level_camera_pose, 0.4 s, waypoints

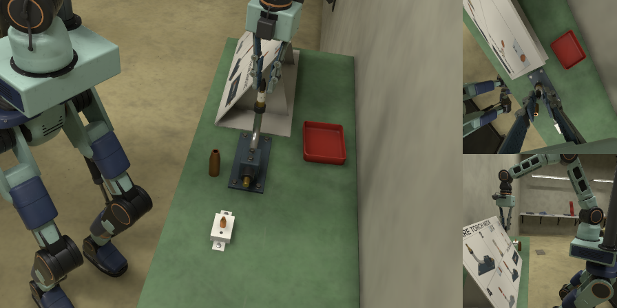R 122 632 926, 1 100 0, 91 -1 -40, 21. Base. Camera 828, 5 68 73, 100 -8 0
R531658481501600500591499460021 B500500500

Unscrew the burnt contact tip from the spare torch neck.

R530658481501600500529500404021
